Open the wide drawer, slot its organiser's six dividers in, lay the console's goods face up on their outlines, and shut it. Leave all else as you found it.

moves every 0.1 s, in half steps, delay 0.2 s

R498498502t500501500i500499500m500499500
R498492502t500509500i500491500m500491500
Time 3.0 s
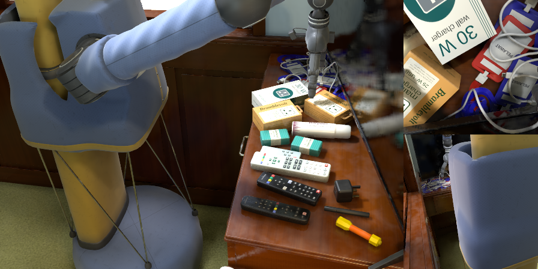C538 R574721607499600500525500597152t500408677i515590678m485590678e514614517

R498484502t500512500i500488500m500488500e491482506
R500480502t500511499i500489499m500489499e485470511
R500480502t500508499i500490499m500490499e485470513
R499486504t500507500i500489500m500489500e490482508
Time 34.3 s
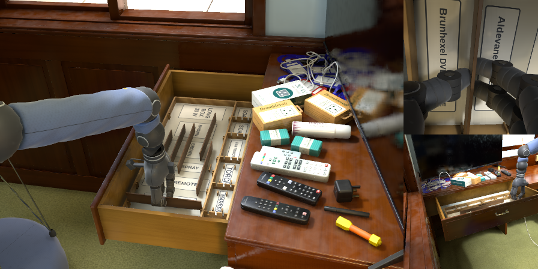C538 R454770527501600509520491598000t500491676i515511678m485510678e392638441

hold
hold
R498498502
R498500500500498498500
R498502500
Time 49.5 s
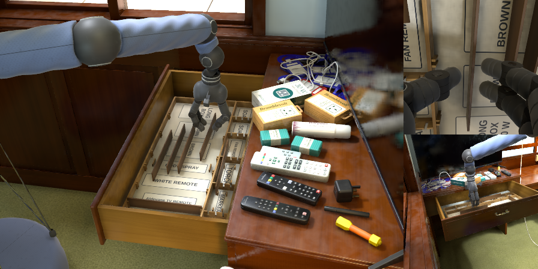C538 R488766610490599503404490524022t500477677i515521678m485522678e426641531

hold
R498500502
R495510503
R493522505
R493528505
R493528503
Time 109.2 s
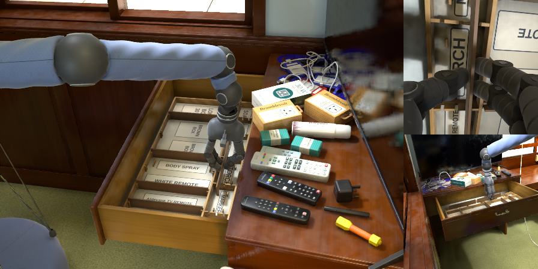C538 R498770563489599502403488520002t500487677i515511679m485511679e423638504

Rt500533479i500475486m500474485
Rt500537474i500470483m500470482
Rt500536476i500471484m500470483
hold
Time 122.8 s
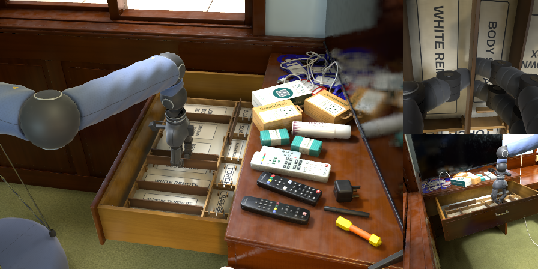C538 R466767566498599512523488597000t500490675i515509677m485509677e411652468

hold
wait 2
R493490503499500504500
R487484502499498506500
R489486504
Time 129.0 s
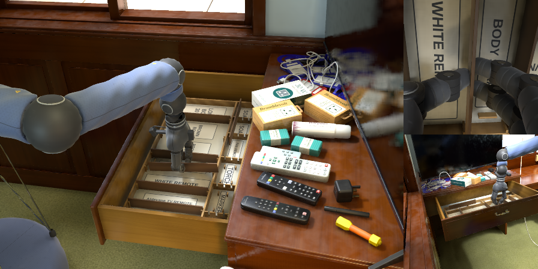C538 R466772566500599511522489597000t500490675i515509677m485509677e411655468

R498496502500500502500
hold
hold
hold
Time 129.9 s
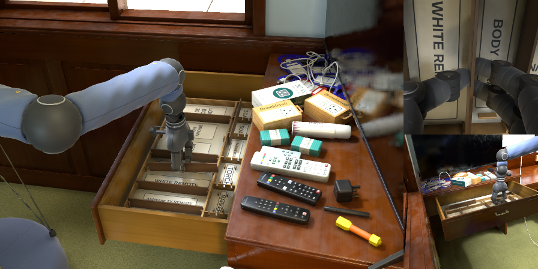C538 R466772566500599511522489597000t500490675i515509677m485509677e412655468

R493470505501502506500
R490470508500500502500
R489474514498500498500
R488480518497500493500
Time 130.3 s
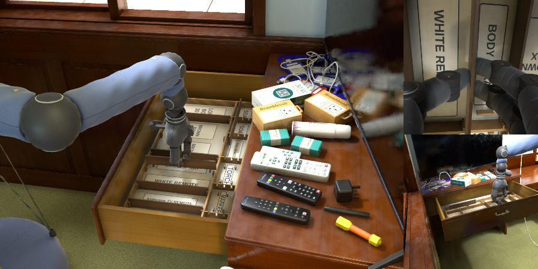C538 R465767566496599512523489597000t500490675i515509677m485509678e411653468

R490484520498498491500
R493490513499498494500
R496494507
hold
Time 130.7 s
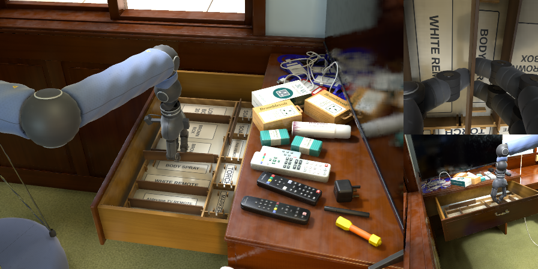C538 R463763570501599511522489597000t500490675i515509677m485509678e412651468

hold
R499500494501502496500
R500504488500504492500
R501508484500504492500
R500508488501504494500
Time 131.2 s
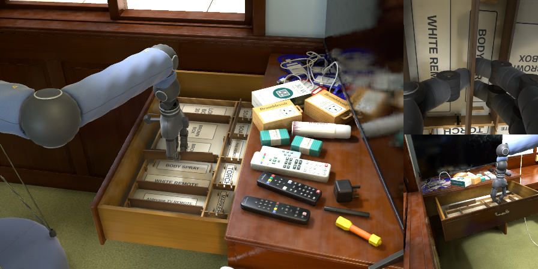C538 R463764569503599511523488597000t500490675i515509677m485509678e411652467

R502504492501502496500
R500500498
hold
hold
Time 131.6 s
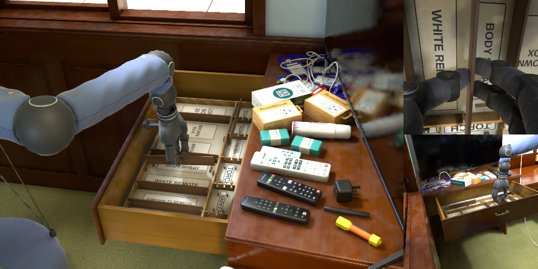C538 R464765567507599511524487596000t500490675i515509677m485509678e409653464

R498500502
R498504502
R498508502e502502502
R498508502
R498506500
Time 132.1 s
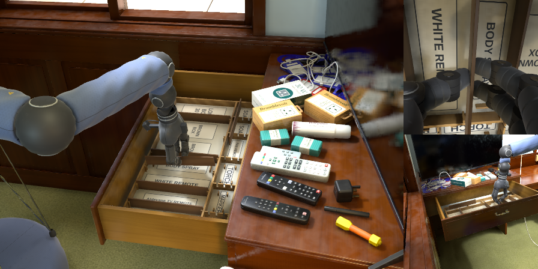C538 R464766567507599511524487596000t500490675i515509677m485509678e409653464

R498506500
R502502500
R502500500
R502498500
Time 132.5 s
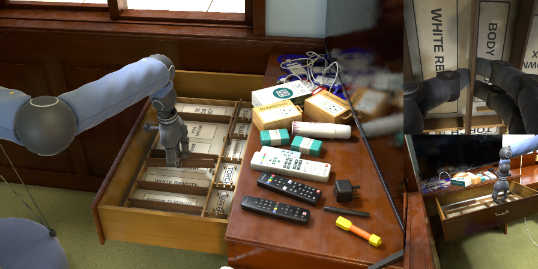C538 R464768566507599511524487596000t500490675i515509677m485509678e410653465

R502498500
R504496501
R504496501
R504496501
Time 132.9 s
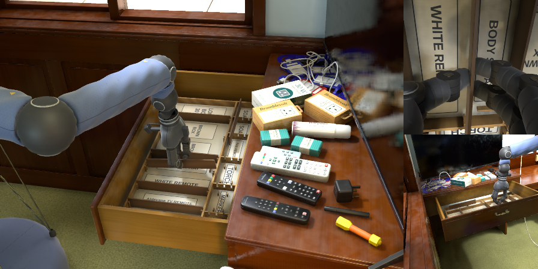C538 R465769566507599511524487596000t500490675i515509677m485509678e410653465

R504498501
R502498500
hold
hold
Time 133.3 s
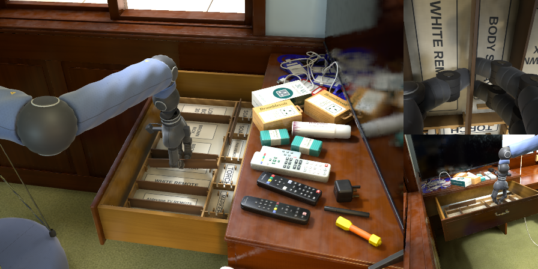C538 R466769566507599511524487596000t500490675i515509677m485509678e410654465

R498498502500500498500
R496502501499498496500
R496506499499498494500
R498506502499500494500
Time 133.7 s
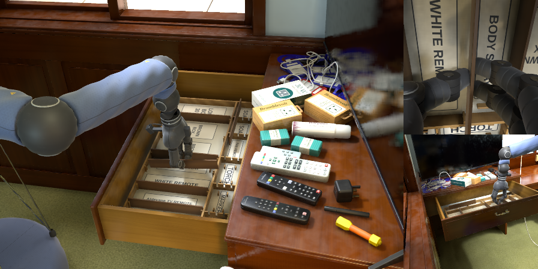C538 R466769566507599512524487596000t500490675i515509677m485509678e410654465

R498506502
R498506502
R498508500
R498508500
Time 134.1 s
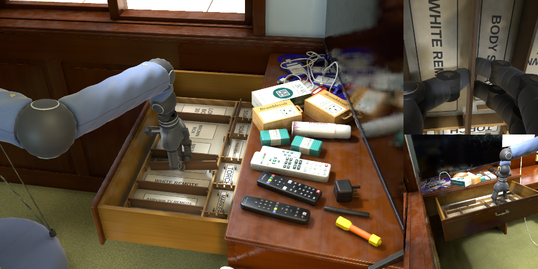C538 R466771566510599511523487596000t500490675i515509677m485509678e409655464

R498508500
R498508502
R498496502
hold
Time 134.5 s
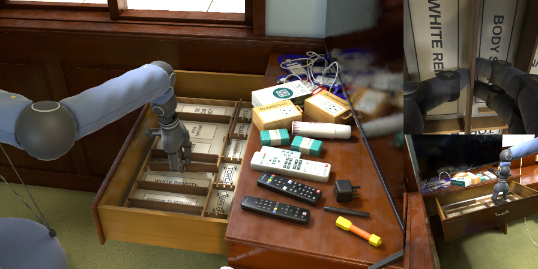C538 R466772566510599511523487596000t500490675i515509677m485509678e409656464

hold
hold
hold
R496486501500500500500
R493476503500500502500t500532481i500467480m500468482
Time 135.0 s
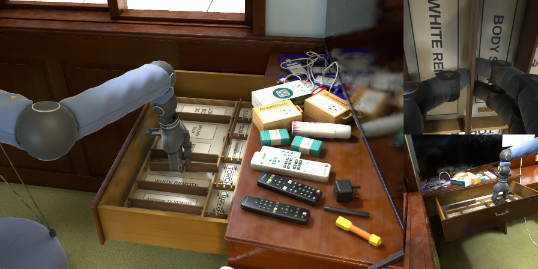C538 R466772566510599511523487596000t500490675i515509677m485509678e409656464

R491470502499500504500
R491468504499498504500
R492470511501498506500
R491474514499498506500
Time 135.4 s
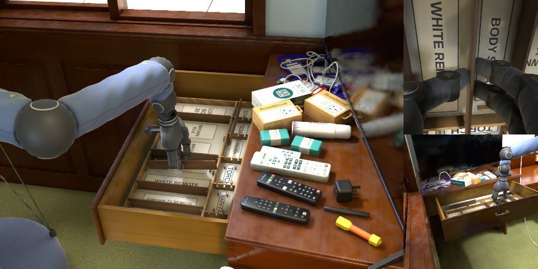C538 R465769566508599511524487596000t500490676i515509677m485509678e409654464

R490480518498498508500
R492484521498496508500
hold
R497496505500500502500
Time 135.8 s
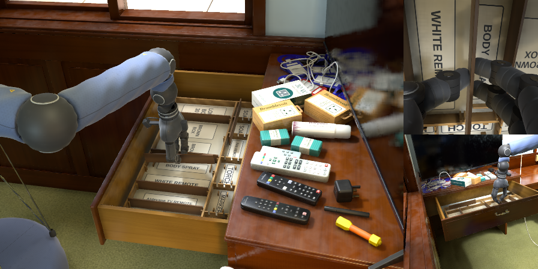C538 R464764568504599511523488597000t500490676i515509677m485509678e410652466

hold
hold
R501500494500502498500
R503502486501504496500
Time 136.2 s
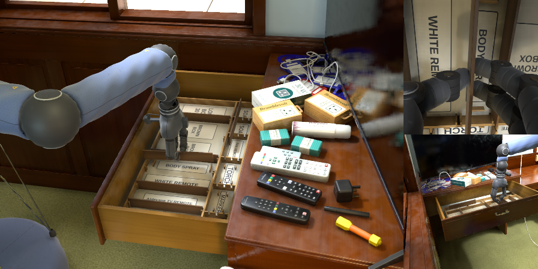C538 R463763570501599511522489597000t500490676i515509677m485509678e411651468

R501506486
R500508490500502498500e496502491
R498508498
hold
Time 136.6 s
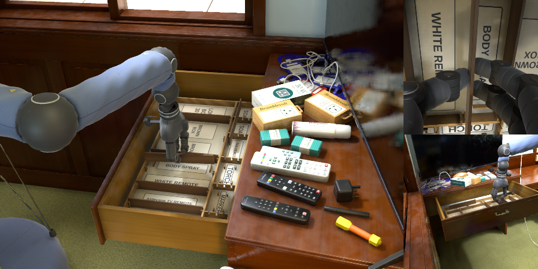C538 R464764567503599511524488596000t500490676i515509677m485509678e410652466

hold
hold
R498500500500500498500
R500504500
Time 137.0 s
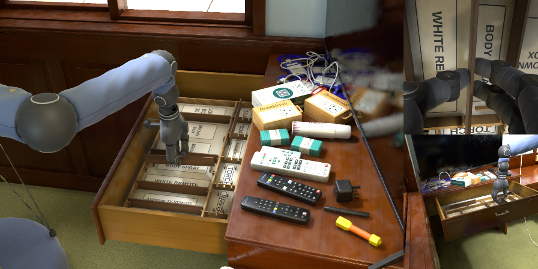C538 R464765567503599511524488596000t500490676i515509677m485509678e410652466

R498508500
R500508502
R500506502
R502502500
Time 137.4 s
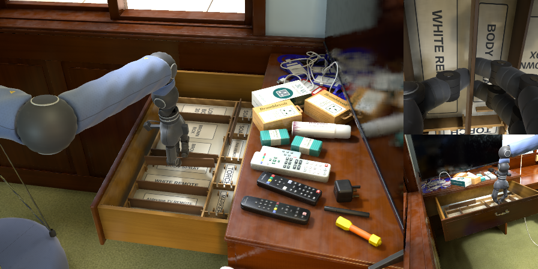C538 R464767567504599512524488596000t500490676i515509677m485509678e410653465

R502500498
R504498499
R504498501
R504496501
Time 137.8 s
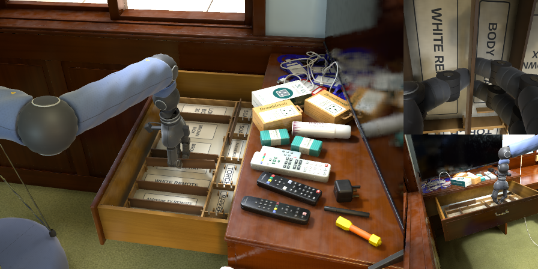C538 R465768566504599512524488596000t500490676i515509677m485509678e410654465

R504496501
R504496499498500498500
R502498500
hold
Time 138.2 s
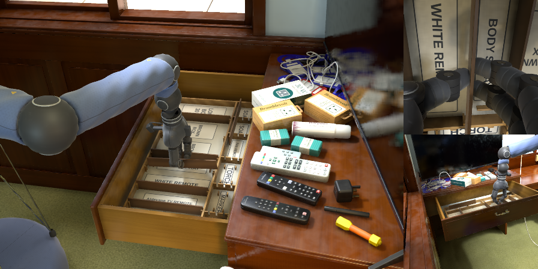C538 R466768566504599512524488596000t500490676i515509677m485509678e410654466

hold
Rm500468481
hold
R498498502
R496502501499500496500
R496506501
R496508501499500496500
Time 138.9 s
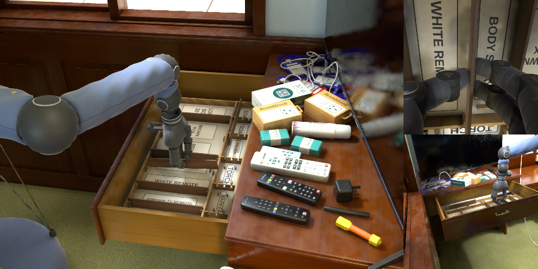C538 R466768566505599511524488596000t500490676i515509677m485509678e410654466

R498508502
R498508502
R498506502500500498500
hold
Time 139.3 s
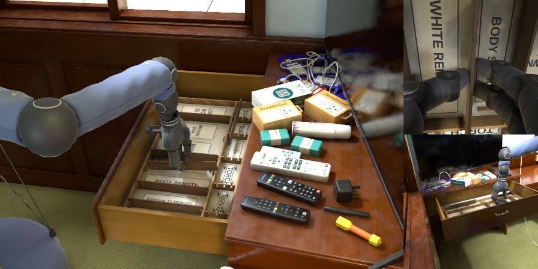C538 R466771566508599510524488596000t500490676i515509677m485509678e410655466

R498500502
R498500502
R498502502
hold
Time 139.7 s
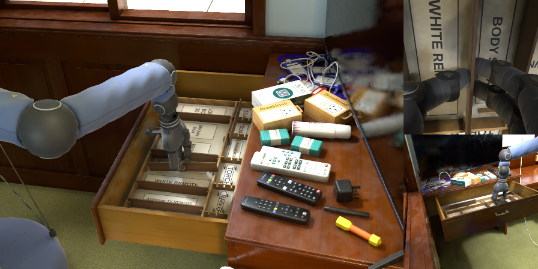C538 R466772566508599511523488596000t500490676i515509677m485509678e410656465

R498502502
R498506502
R498496502
hold
hold
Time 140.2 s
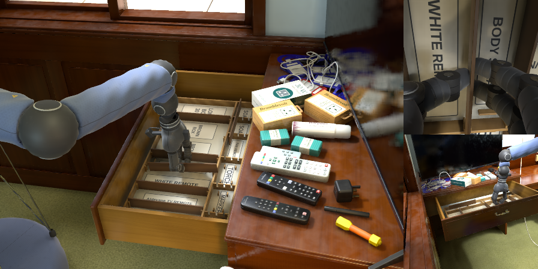C538 R466772566508599511523488596000t500490675i515509677m485509678e410656465

hold
hold
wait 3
R500498500498498500500
hold
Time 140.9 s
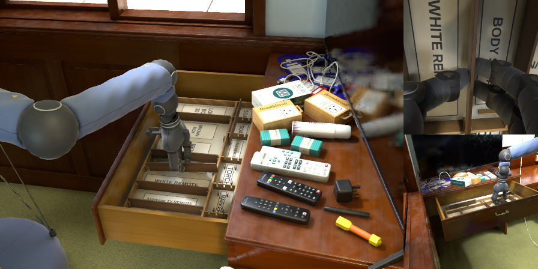C538 R466772566508599511523488596000t500490676i515509677m485509678e410656465

hold
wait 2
R498498502
R497500504498502498500
R497502504
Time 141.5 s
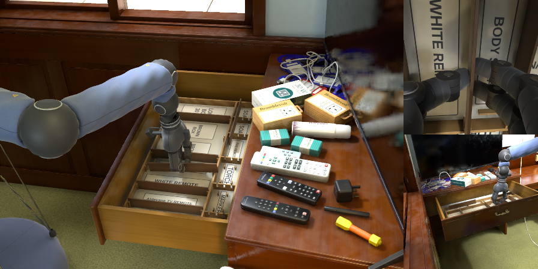C538 R466772566508599510523488597000t500490676i515509677m485509678e410656466

R498502502
R498496500
hold
R500498502
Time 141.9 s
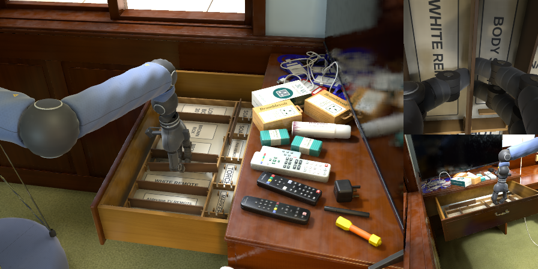C538 R466772566509599509523489597000t500490676i515509677m485509678e410656466

Ri500468480m500467480
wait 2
R498498502
R498502502500498498500
R498504502
R496508501
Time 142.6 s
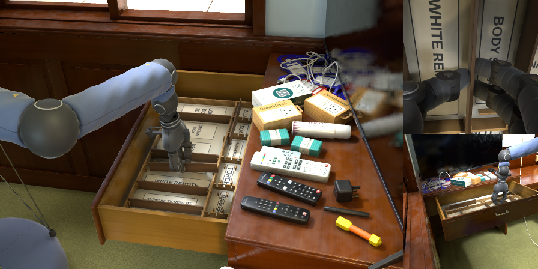C538 R466772566509599509523489597000t500490676i515509677m485509678e410656466

R496512501
R498498502
hold
R500498502
